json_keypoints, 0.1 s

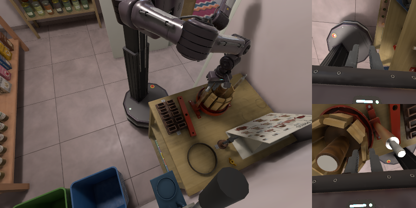R 476 -17 963, 1 0 -100, -75 -66 -1, 22. L 279 214 895, 0 0 -100, 86 -50 0, 22. Base. Camera 481 -614 1618, -25 42 -87, 79 61 6
{"right": {"points": [475.6, -17.7, 1083.2, 492.1, -3.3, 963.4, 460.7, -31.2, 963.1]}, "left": {"points": [279.4, 214.3, 1014.8, 297.4, 203.2, 894.8, 261.2, 224.3, 894.8]}, "base": [0.0, 0.0, 0.000]}

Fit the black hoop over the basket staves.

{"right": {"points": [501.7, -50.9, 1089.9, 517.8, -37.3, 969.9, 484.8, -63.3, 969.8]}, "left": {"points": [279.7, 214.2, 1014.7, 297.7, 203.2, 894.7, 261.5, 224.3, 894.7]}}
